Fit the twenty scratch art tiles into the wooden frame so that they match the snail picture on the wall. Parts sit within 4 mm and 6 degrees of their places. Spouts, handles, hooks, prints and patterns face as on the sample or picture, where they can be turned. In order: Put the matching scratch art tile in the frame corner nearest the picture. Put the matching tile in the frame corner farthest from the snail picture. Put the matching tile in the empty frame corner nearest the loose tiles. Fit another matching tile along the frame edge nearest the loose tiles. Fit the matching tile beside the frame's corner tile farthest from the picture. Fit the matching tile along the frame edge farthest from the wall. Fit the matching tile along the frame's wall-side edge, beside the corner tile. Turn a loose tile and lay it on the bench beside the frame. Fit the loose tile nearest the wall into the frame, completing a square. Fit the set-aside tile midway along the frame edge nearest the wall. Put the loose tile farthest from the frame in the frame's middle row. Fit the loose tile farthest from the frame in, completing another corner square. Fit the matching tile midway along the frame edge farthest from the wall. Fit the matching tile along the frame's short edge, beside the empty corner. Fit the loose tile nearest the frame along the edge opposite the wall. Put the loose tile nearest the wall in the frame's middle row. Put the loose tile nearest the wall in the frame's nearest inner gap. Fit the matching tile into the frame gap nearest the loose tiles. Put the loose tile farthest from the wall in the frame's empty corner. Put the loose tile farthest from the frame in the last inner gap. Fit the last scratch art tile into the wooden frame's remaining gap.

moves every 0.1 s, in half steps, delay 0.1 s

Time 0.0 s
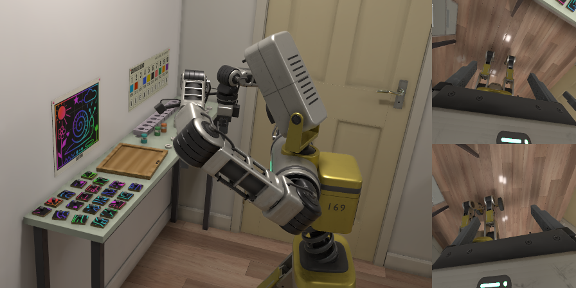C523 R518665645500600500511499599110e573625690 L491650570500600500511500599110e497607499

hold
B500500498
B500500491
B500500483
B500500474
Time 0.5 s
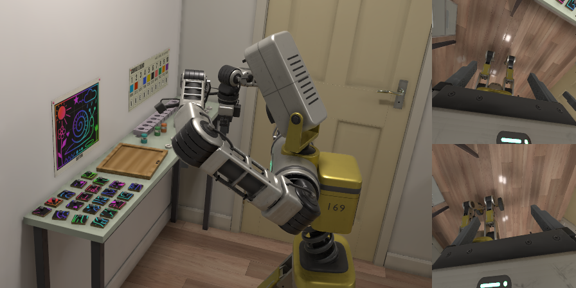C523 R520665646500600500513499599110e574625690 L491650572500600500513500599110e496607500

B500500465
R501500502 L501500502 B500500457
B500500451
B500500444
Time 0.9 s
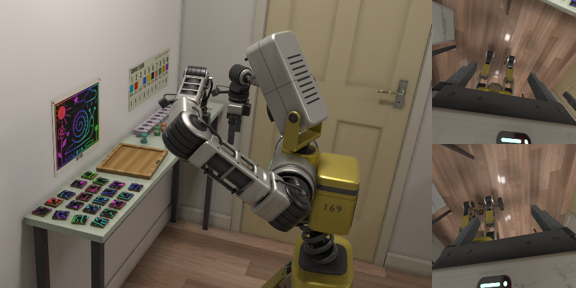C523 R530665652500600500524500597110e587625689 L493650581500600500524500597110e490607509

B500500438
B500500433
B500500428
R503500500 B500500424
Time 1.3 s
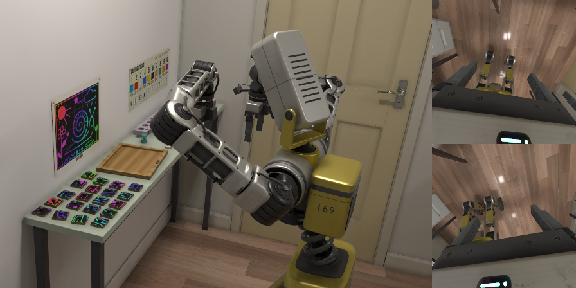C523 R548665659500600500542500591110e610626685 L498650597500600500543500590110e482607526

B500500422
B500500420
B500500419
B500500419
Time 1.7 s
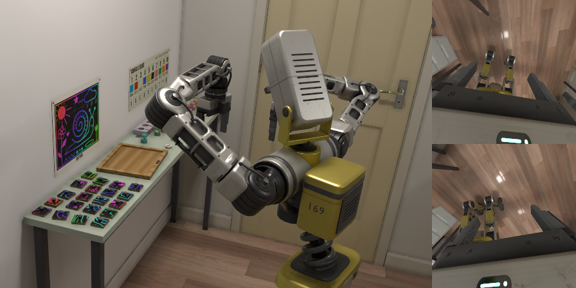C523 R572665663500600500563500578110e639626674 L509650615500600500563500578110e476607549

B500500420
B500500422
B500500425
B500500429
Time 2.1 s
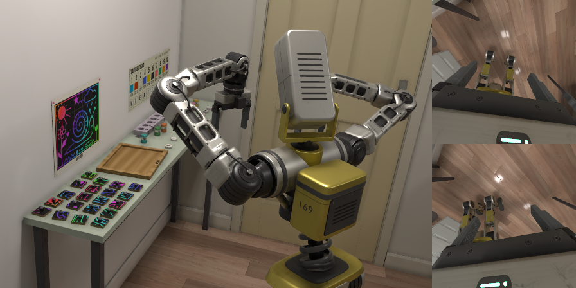C523 R599665661500600500581500558110e669626650 L526650631500600500582500558110e476607580

B500500433
B500500438
R498500500 B500500445
B500500452
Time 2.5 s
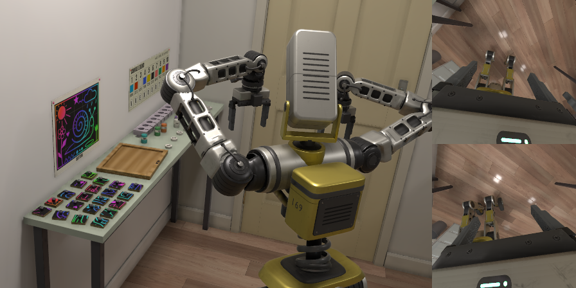C523 R616665655500600500590500543110e681626635 L538650639500600500590500543110e480607595

B500500459
B500500467
B500500475
B500500483
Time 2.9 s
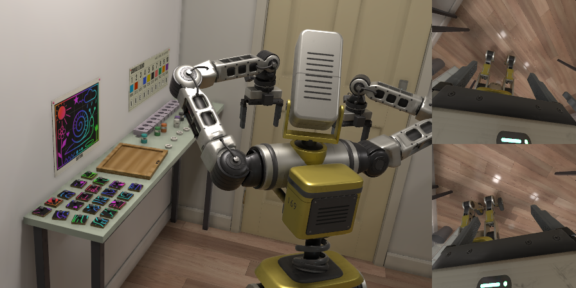C523 R626665650500600500595500532110e689626621 L547650643500600500595500532110e485607607

R498500502 L498500500 B500500492
B506500498
B519500501
B535500501
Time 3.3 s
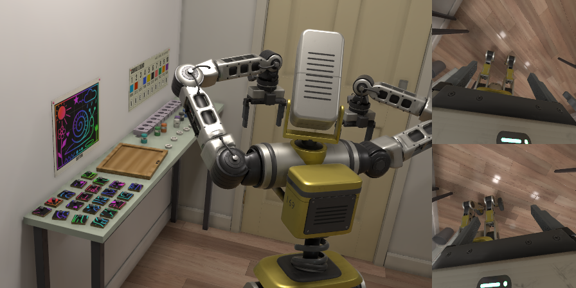C523 R628665650500600500595499530110e691625618 L549650644500600500595500530110e486607610

B547500500
B550500500
B545500500
B533500500
